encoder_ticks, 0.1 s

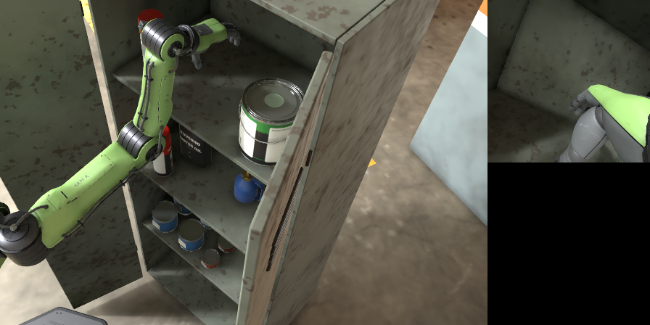R joints 97 29 74 -110 4, 584 -444 567, 39 -10 -91, 77 -51 39, 90, tips 15 -6 124, 21 100 125, 4 99 125, -12 100 122. Torso joints 718. Camera -332 -718 1338, 61 11 -78, 26 -96 6
3156,2375,2892,791,2094,90,15,-6,124,21,100,125,4,99,125,-12,100,122,718

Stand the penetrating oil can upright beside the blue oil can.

3080,2362,3034,792,2213,90,15,-6,124,21,99,125,4,99,125,-13,99,122,718
